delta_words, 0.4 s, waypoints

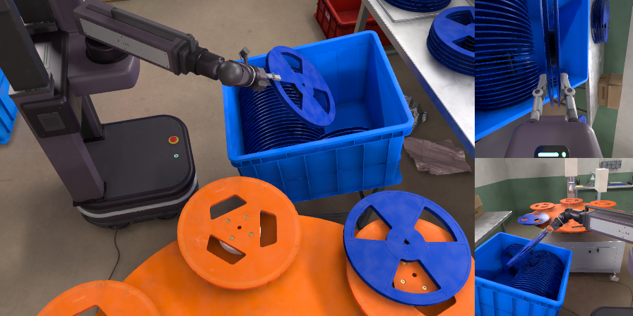R 113 933 1020, 72 54 43, 61 -79 -3, 17. Camera 1809, -1 80 60, 100 1 0

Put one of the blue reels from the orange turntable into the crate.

R right 61 down 31 away 68 tipnear 5 cw 1 tipleft 11 close 17
